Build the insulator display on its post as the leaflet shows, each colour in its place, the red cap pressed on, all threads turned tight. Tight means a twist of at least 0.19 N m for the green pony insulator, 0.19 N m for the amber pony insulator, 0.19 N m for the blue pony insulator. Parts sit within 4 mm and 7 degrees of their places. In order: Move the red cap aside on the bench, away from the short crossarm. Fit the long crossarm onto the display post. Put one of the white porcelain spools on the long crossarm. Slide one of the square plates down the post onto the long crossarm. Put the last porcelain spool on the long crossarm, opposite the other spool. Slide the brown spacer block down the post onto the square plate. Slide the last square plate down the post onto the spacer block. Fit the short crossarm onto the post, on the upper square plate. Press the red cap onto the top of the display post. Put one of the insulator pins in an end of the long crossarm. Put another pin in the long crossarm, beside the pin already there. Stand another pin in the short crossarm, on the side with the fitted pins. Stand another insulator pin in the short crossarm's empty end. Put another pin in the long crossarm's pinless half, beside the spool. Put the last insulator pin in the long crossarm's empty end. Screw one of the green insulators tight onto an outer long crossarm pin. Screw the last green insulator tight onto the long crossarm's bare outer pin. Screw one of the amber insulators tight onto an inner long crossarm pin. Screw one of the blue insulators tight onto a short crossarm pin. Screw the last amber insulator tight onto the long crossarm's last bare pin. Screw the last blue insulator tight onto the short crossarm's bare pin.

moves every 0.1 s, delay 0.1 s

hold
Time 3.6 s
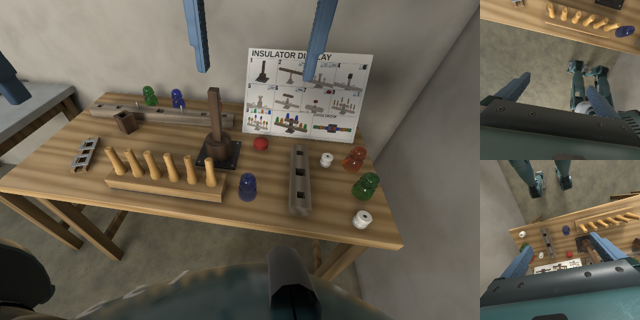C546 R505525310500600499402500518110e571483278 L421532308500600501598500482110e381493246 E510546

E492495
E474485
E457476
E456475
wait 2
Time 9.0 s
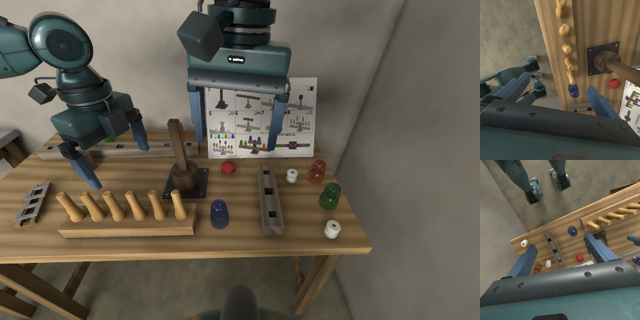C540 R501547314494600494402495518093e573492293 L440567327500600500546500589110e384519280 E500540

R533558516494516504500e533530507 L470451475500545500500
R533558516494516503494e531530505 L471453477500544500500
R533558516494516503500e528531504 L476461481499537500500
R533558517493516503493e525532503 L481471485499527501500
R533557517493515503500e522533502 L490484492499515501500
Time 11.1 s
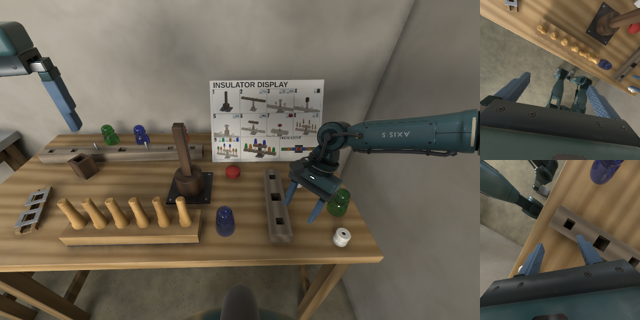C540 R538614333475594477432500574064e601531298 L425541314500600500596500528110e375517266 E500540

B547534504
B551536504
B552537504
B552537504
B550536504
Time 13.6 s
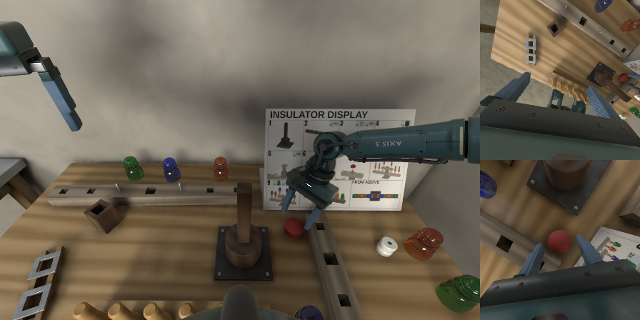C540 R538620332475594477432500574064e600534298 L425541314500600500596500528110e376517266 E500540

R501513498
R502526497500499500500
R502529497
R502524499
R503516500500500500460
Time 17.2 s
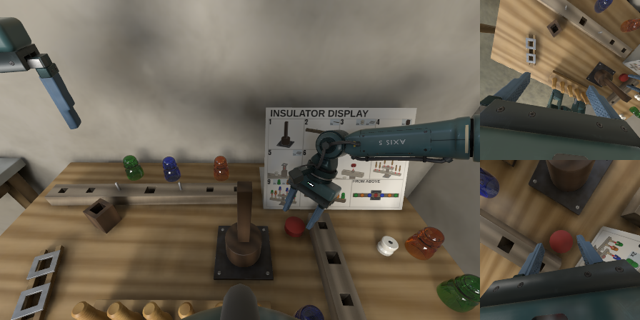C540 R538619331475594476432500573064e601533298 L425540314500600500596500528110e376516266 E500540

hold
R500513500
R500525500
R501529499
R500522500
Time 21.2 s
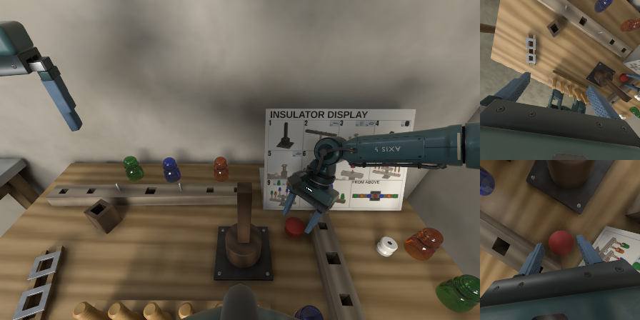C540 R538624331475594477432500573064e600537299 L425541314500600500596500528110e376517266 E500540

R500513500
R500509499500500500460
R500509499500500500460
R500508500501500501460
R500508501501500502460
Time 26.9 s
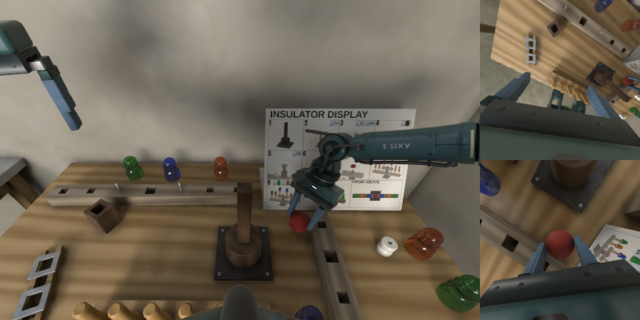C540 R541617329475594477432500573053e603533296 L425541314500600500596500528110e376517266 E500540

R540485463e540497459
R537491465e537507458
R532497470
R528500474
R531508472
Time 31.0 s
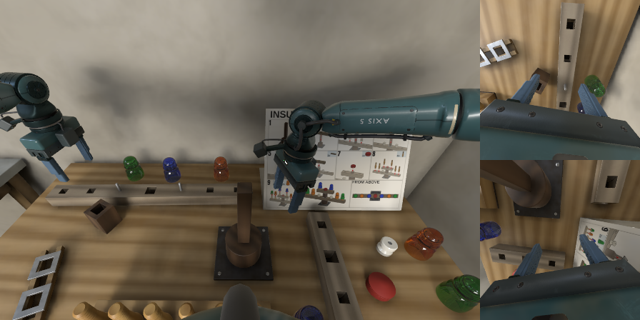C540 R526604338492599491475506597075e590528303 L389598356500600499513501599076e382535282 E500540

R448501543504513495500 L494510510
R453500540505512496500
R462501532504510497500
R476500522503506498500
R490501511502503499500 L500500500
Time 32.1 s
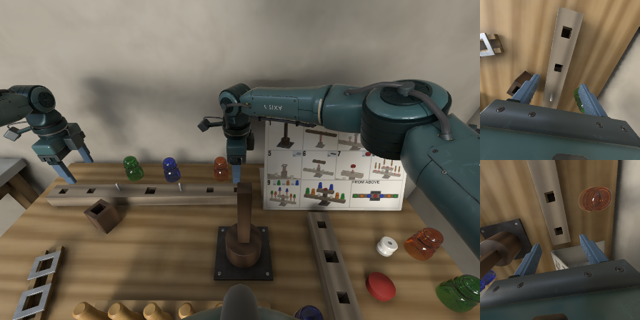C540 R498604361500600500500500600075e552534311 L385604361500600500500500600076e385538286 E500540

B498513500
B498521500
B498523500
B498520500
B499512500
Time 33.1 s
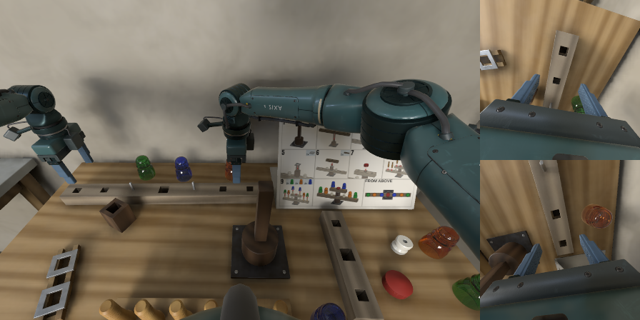C540 R498604361500600500499500600075e552534311 L385604361500600500500500600076e385538286 E500540

hold
R500501500 L500501500
R499505500 L499505499
R498511501 L498511499500499500500
R498514501 L498514499
R499514500 L499514500
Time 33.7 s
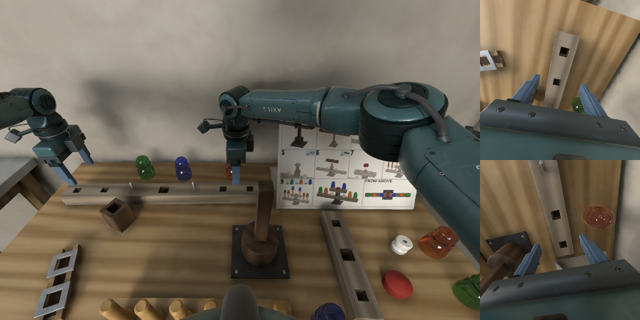C540 R498606361500600500499500600075e552535311 L384606361500600500499500600076e385539286 E500540

R500509500 L500509500
hold
hold
hold
R500509499 L499510499
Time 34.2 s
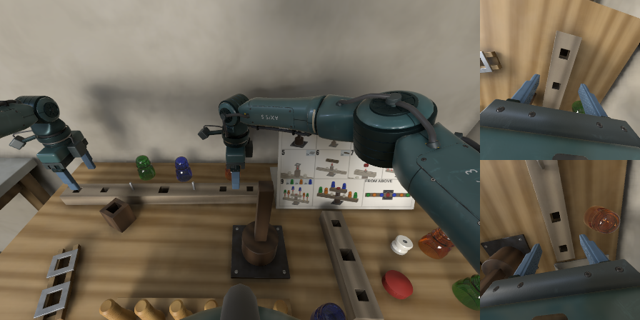C540 R498610361500600500499500600075e551537311 L384610361500600500499500600076e386541287 E500540

R500519499 L498520499
R500527499500501500500 L498528499
R500529500 L499529500
R500529500 L500530500
R500528500 L500528500
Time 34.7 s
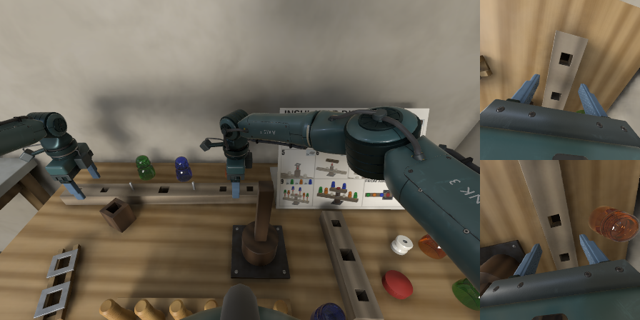C540 R498621361500600500500500600075e550543311 L383621360500600500499500600076e387545288 E500540

R500522501 L500523500
R500516500 L500516500
R500508500 L500509500
hold
L500500500
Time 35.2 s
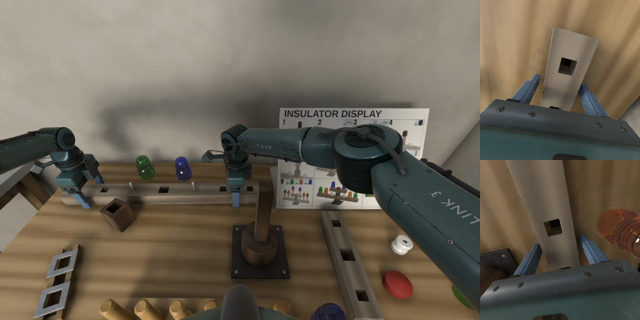C540 R498630361500600500500500600075e547549310 L384630360500600500499500600076e389551289 E500540

R500500500500500500460 L500499500500500500460
R500500500500500500460 L500500500500500500460
R500500500500500500460 L500500500500500500460
R500500500500500500460 L500500500500500500460
R500500500500500500460 L500500500500500500460
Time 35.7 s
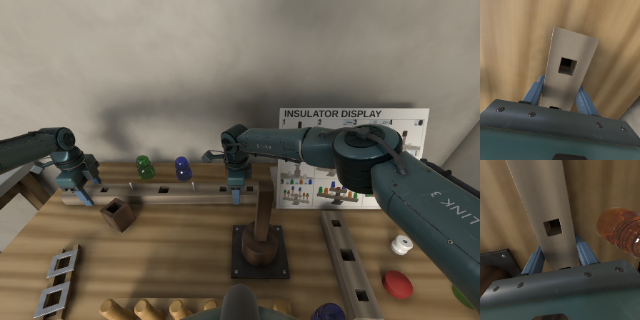C540 R498630361500600500500500600054e547549310 L384630360500600500499500600054e389551289 E500540

R500500500501500500490 L500500500500500500490
R500500500501500500490 L500500500500500500490
R500500500501500500490 L500500500500500500490
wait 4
R500486500 L500485500e497489499
R500471499 L500471499
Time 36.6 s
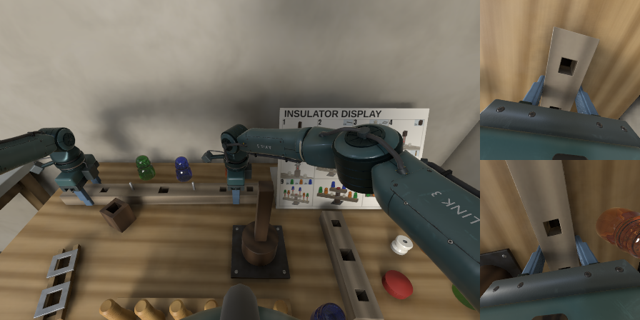C540 R498630361500600500500500600054e547549310 L384630360500600500500500600054e389551289 E500540

R502458495 L502458494
R504455488500500500500 L504455488
R505455485 L505454485
R506456483 L506455483
R506457482 L506456482499500500500e487480481
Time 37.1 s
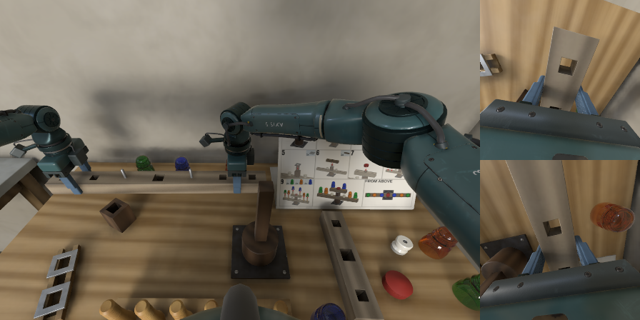C540 R499611357500600500500500600054e556536311 L385612356500600501500499600054e382541282 E500540

R506457482 L506456482
R506457482e516470494 L506457482
R507457482500500500500e515471493 L506457482
R507458482e515474492 L506457482
R508459481e515476491 L507457482
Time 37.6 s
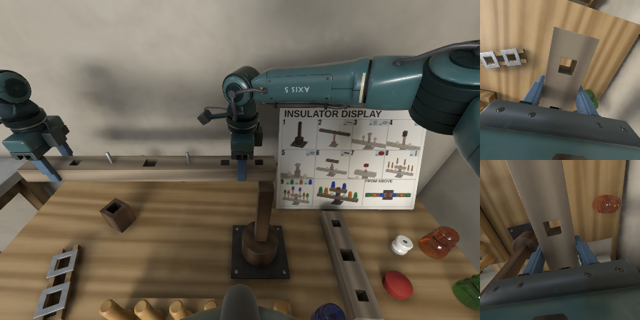C540 R502589347500600500500500600054e565521309 L388590347500600500500500600054e376532273 E500540

R510459481e515476490 L509458481500501499500
R513460479 L511460479
R517463478 L515462478
R521466477 L519465477
R526471476499500500500 L524470476499501500500
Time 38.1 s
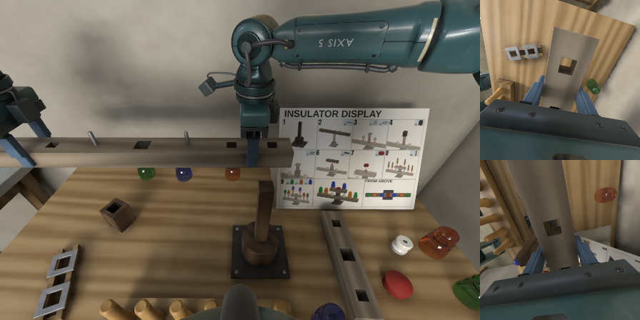C540 R507568337500600501501499600054e574509303 L394569337500600501500499600054e373528266 E500540

R530476475 L528475475
R533483475 L531483475
R535490477 L533489476
R536495479e535499479 L533495479e501495499
R537498481e534501478 L534498481e502493501
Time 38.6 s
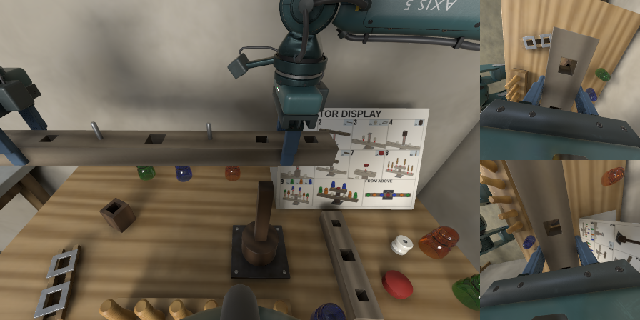C540 R522558324500600500501500600054e591505294 L408558325500600501500499600054e372526263 E500540

R540499482 L537499482
R543500483500501500500 L540500483
R546500486 L543500487
R547500491 L544500491
R548500497 L545499497499501500500
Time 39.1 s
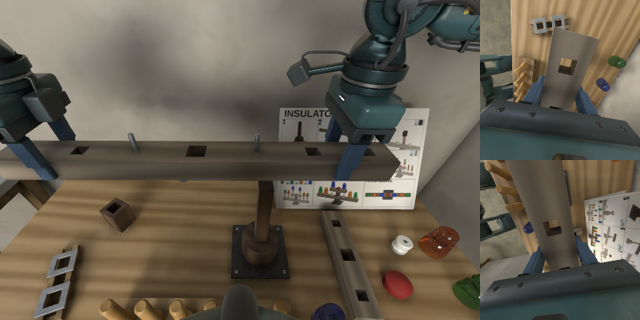C540 R542557315500600500501500600054e609508282 L429558316500600501500499600054e374522266 E500540

R548500502e526514473 L545500501e522484528
R548500506 L545501505e525484529
R545502507 L542503506e526487528
R532512505 L529512505
R517519503 L514519503
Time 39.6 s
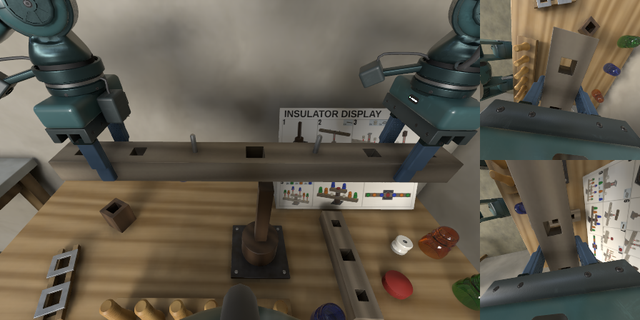C540 R565558315499600500501500600054e622516268 L451559316500600500500500600054e386515281 E500540

R506515502 L503516501
hold
R502501501
hold
R502501501 L499501500
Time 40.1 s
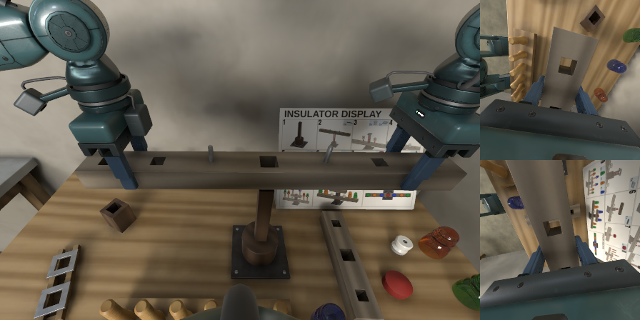C540 R569563316499600500501500600054e624519266 L455564317500600500500500600054e388516284 E500540

R502504501500501499500 L499505500
R502508500 L500509500499501500500
R502510500 L500511501
R502510501 L500510501
R502509501 L499509500
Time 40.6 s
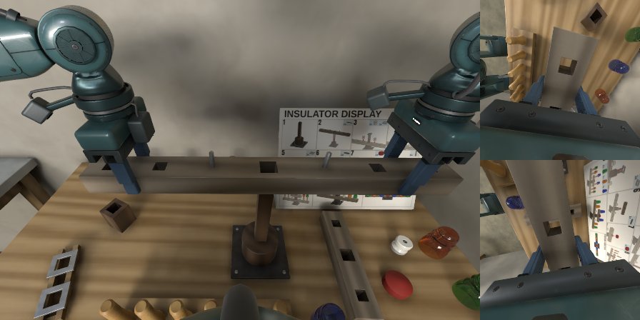C540 R569567315500600500502500600054e625520266 L456568317501600500501500600054e388517284 E500540

R502508501 L499508500
R502505501 L499505500
hold
hold
hold
R502509501 L499509500
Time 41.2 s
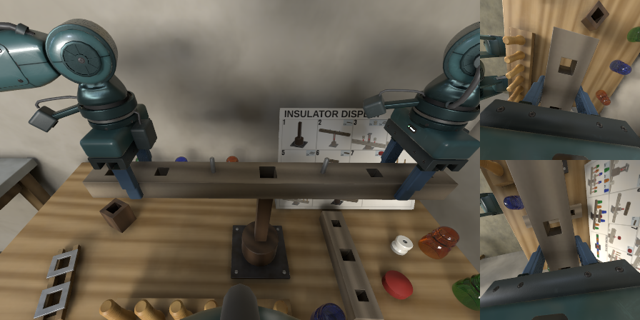C540 R569569315500600500502500600054e625522266 L456570317501600500501500600054e387519284 E500540

R502519501 L499520500
R502532501 L499532500
R502539500 L499539500e499514504
R502543500 L499543500e501514505
R502544501e500509503 L499544500
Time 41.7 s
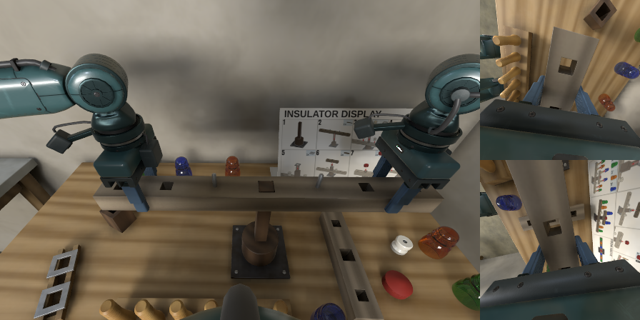C540 R569581315500600500502500600054e626525267 L456582317501600500501500600054e387523285 E500540

R502544501 L499544500
R502544501 L499544500
R502543500 L499543500
R502540500 L499541500
R502531501500500500500 L499531500
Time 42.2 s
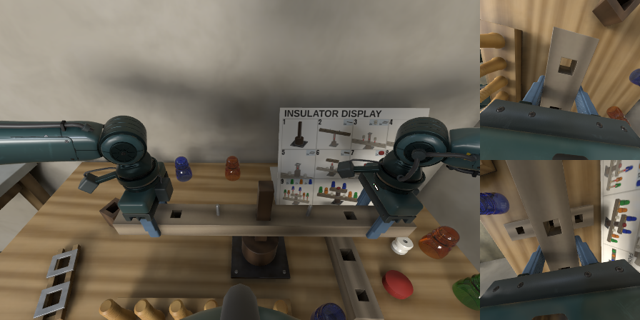C540 R569603315500600500502500600054e626531269 L456604317501600500501500600054e388532288 E500540

R502521501 L499521500
R502510500 L499510500
R502504500
L499501500
hold
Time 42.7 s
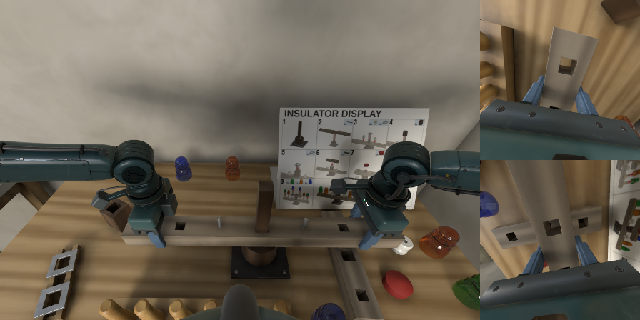C540 R569612316500600500502500600054e625534271 L456613317501600500502500600054e388537290 E500540

R502501500500500500512 L499502500499500500512
hold
hold
L500501500500500500500
R500499500 L500498500
R500488500 L500486500e500490499
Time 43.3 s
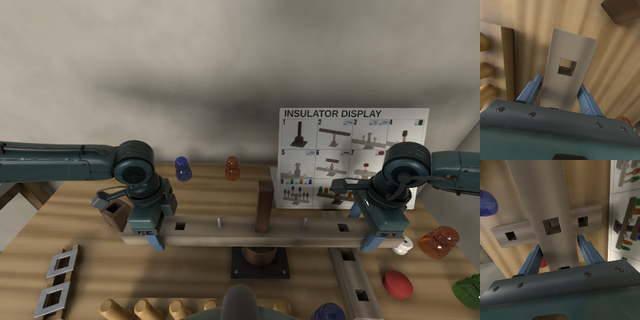C540 R570612316500600500502500600066e625534271 L455613317501600499501501600066e388537290 E500540

R500474501 L500471500
R502460500500501500500 L499456499500502500500
R505455500500502499492 L496446499500506500500
R515465501500504499500 L486441499500517500500
R525482501500506500491 L476442497500529500500e485479476
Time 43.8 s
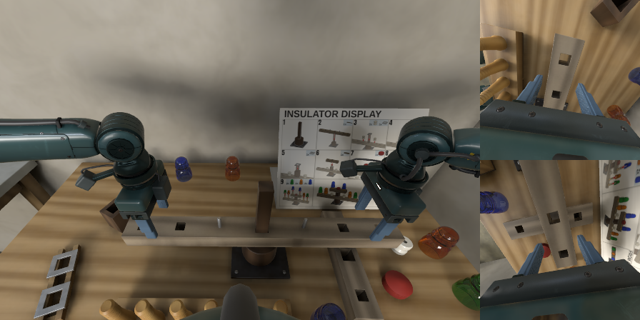C540 R571598316500600500503500600062e627531267 L455597317501600500505500600066e386530287 E500540

R535494501500509500500e510504476 L470444496500536500500
R539499502500510500500e509504476 L468444496500539500500
R538502503500510500500 L467444497500540500500
R535507502500510500500 L467445497500541500500
R535520502500512499500 L467445497500540501500
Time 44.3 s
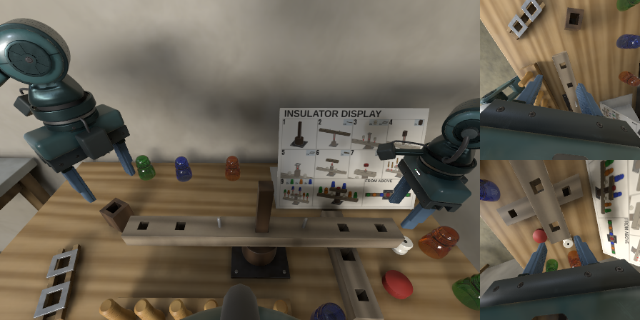C540 R587593316500600500518500598053e631532256 L440567315501600500561499579066e378522273 E500540

R536535502500514499500 L468448497500539501500
R532544502500514500500 L474456498500533500500
R526545501501512500500 L480467498500525500500e499490492
R515538501501508500500 L489482499500513501500
R506529500 L496494500
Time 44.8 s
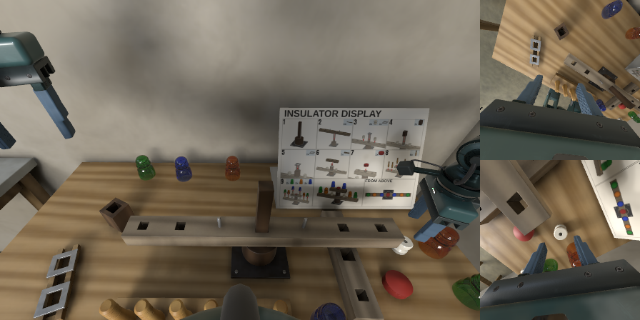C540 R604610317500600500540500592053e633537250 L426543314501600500596499529066e375519267 E500540

R501516500
L500501501500500500500
L500500500
hold
R499501500
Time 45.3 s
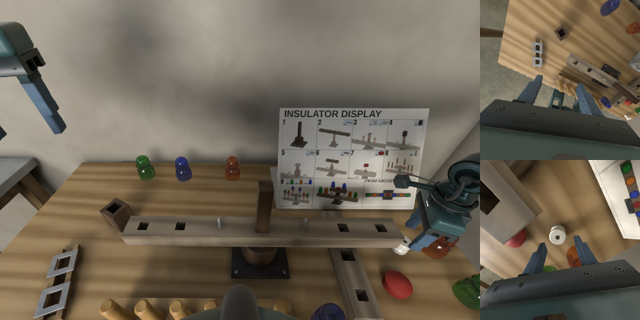C540 R606618317500600500542500591053e633539252 L425541314500600500597500525066e375518266 E500540

R497509500
R495518499500499500500
R497524499
R499526499
R500522499
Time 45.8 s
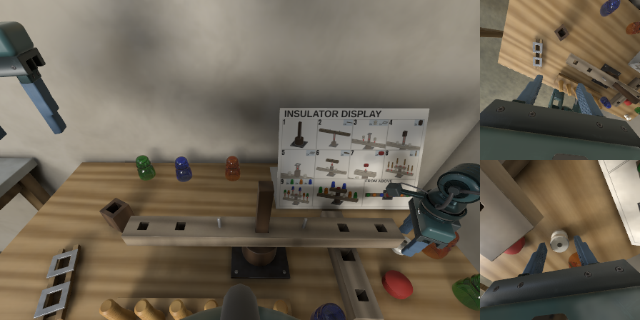C540 R604626317500600500542500591053e632539254 L425541314500600500597500525066e375518266 E500540

R500515500
R500507500
R500503500
hold
R500500500500500500496
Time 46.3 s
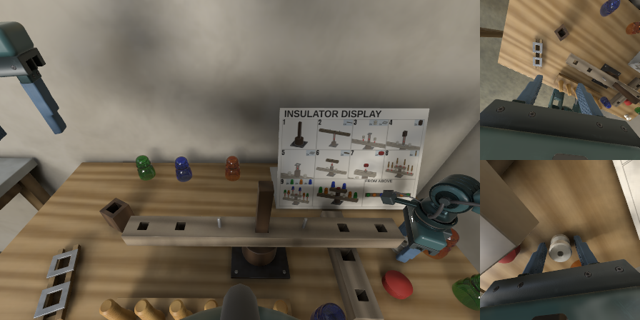C540 R604631317500600500542500591053e631541257 L425541314500600500597500525066e375518266 E500540

hold
R500499500500500500496
hold
R500500501500500500496
hold
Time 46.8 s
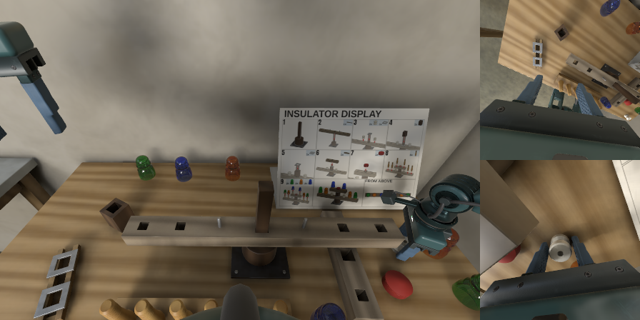C540 R604631317500600500542500591042e631541256 L425541314500600500597500525066e375518266 E500540

R500500500500500500496
hold
R500500500500500500496
hold
R500500500500500500496
